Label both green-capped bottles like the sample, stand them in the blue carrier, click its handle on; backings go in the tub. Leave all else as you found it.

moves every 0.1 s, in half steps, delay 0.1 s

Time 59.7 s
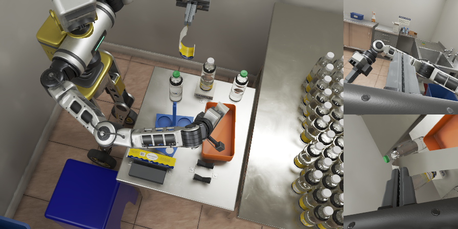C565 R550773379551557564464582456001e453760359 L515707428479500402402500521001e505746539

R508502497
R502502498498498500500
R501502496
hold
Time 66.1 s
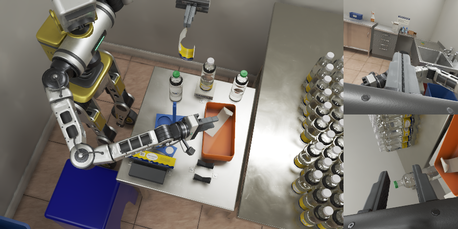C565 R543788379590526535479596483036e426778340 L514709427477500403403500523001e505746538

R419406488481498444500 L489534481500508500500
R417404488477496443500 L489534481500506500500
R420406490477496445500 L489536481500506500500
R422406494475494445524 L491536479500508500500
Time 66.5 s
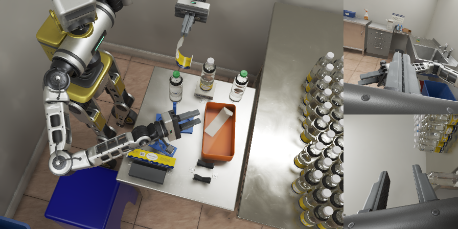C565 R523765375593488535524592468036e404781334 L512718422471500404404500529001e507752535

R437418510470486450500 L491534479500508500500
R456430527463478459500e482446489 L491532481500506500500
R468440541456472464500e503444491 L489532483500506500500
R471446551448468465500e519442495 L489534483500508500500
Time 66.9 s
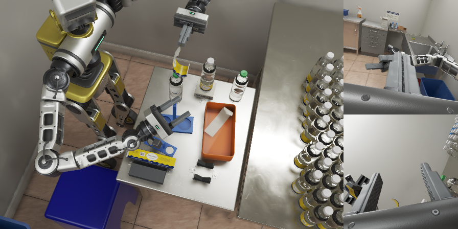C565 R512749380579471554556568453060e399772332 L510725418466500406406500534001e509756532

R472448553444468466500 L491530483500508500500
R472450553445466468500 L494524487
R472452553445466468500 L495516493500502500500
R472452553444466466500
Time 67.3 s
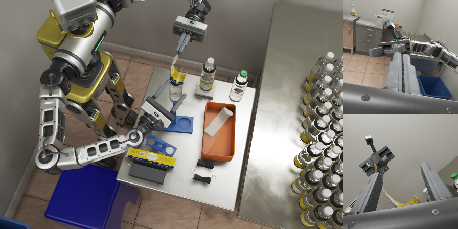C565 R507739390559480578579535450060e403763332 L508730415463500407407500537001e510759530

R477458546451470469500
R481468533462476475500
R487480520476486486500
R495490509489494494500
